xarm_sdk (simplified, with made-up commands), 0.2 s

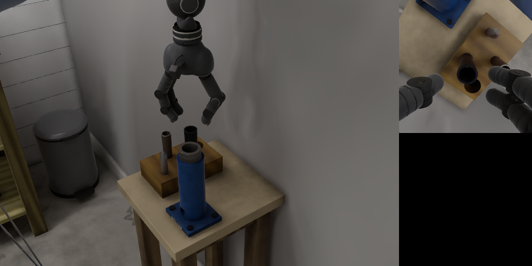R 664 -154 929, 0 1 -100, -72 69 1, 52, tips 0 -38 176, 15 37 178, -15 37 178. Camera 396 -968 1459, 28 78 -56, 94 -35 -3
arm.set_servo_cartesian([664.2, -153.7, 929.5, 179.6, 0.1, -133.6])
arm.set_gripper_position(293)
arm.move_thumb(0.0, -38.1, 176.3)
arm.move_index(15.2, 36.5, 177.7)
arm.move_middle(-15.2, 37.3, 178.3)

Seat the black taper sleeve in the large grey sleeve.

arm.set_servo_cartesian([664.3, -152.6, 923.3, 179.6, 0.1, -133.7])
arm.set_gripper_position(266)
arm.move_thumb(0.0, -34.1, 177.3)
arm.move_index(15.2, 33.5, 178.7)
arm.move_middle(-15.2, 32.3, 178.3)
